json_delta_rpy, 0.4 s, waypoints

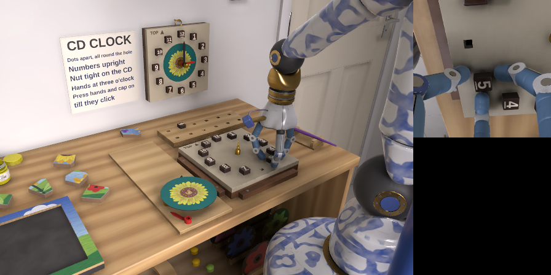R 351 -26 44, 0 2 -100, 83 -56 0, 31, tips 0 -24 146, 22 11 146, -20 11 145. Base. Camera -166 559 489, 71 -53 -46, -58 -81 3

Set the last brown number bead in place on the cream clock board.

{"arm": {"position": {"x": 20.5, "y": 4.1, "z": 33.7}, "rotation": {"roll": 0.1, "pitch": -0.1, "yaw": 0.8}, "grip": 0.24, "thumb": {"thumb_x": 0.0, "thumb_y": -0.2, "thumb_z": 0.1}, "index": {"index_x": -0.1, "index_y": 0.4, "index_z": 0.1}, "middle": {"middle_x": -2.0, "middle_y": 1.5, "middle_z": 1.0}}, "base": {"forward": 0.0, "left": 0.1, "turn_left": 0.0}}
